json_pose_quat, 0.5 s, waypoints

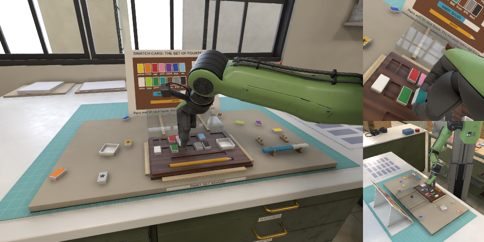R 413 -346 70, 3 10 -99, 63 -78 -6, 14, tips 16 27 124, 15 66 125, 6 46 63, -10 43 56. Camera 210 35 337, 43 -79 -44, -88 -48 1
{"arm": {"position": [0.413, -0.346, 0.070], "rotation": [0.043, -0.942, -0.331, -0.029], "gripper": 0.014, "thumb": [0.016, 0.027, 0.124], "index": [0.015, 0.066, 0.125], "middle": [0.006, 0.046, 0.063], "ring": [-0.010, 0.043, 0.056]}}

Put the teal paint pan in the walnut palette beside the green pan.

{"arm": {"position": [0.411, -0.344, 0.055], "rotation": [0.047, -0.940, -0.337, -0.031], "gripper": 0.000, "thumb": [0.017, 0.040, 0.121], "index": [0.017, 0.054, 0.122]}}
